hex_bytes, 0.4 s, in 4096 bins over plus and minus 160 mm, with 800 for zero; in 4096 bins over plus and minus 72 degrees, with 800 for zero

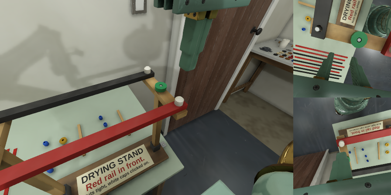R 67 99 192, -1 100 2, -88 0 -47, 0. L -317 200 86, 6 100 -1, 51 -4 -86, 36. Base. Head -29 43. Camera 1339, 0 68 73, 100 0 0

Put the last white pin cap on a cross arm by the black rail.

7FC7F97FE800800800FFF77F4DBB978047FD80DAC3800800800800800
